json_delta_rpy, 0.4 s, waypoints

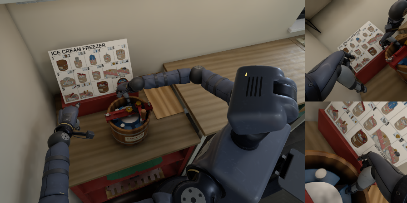R 670 -94 151, 1 2 -100, 100 -9 1, 69, tips 15 -10 123, 15 104 124, 6 44 74, -10 40 66, -21 39 60. L 651 197 297, 36 -35 -87, -62 60 -50, 69, tips 15 10 123, 15 -104 124, 6 -44 74, -9 -40 66, -21 -39 60. Base. Camera 101 396 1063, 36 -51 -78, -76 -64 6

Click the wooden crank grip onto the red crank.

{"right": {"position": {"x": -4.0, "y": -0.5, "z": -2.1}, "rotation": {"roll": 0.0, "pitch": -0.1, "yaw": 0.0}, "thumb": {"thumb_x": -0.1, "thumb_y": 0.1, "thumb_z": 0.4}, "index": {"index_x": -0.1, "index_y": -0.1, "index_z": -0.1}, "middle": {"middle_x": 0.0, "middle_y": 0.0, "middle_z": -0.1}, "ring": {"ring_x": 0.0, "ring_y": 0.1, "ring_z": -0.6}, "little": {"little_x": 0.2, "little_y": -0.1, "little_z": 0.0}}, "left": {"position": {"x": 0.2, "y": -0.2, "z": 0.0}, "thumb": {"thumb_x": 0.0, "thumb_y": 0.1, "thumb_z": 0.0}, "index": {"index_x": -0.2, "index_y": 0.5, "index_z": 0.7}, "middle": {"middle_x": 0.3, "middle_y": 0.5, "middle_z": 0.5}, "ring": {"ring_x": 0.0, "ring_y": 0.0, "ring_z": -0.1}, "little": {"little_x": 0.2, "little_y": 0.0, "little_z": 0.0}}}
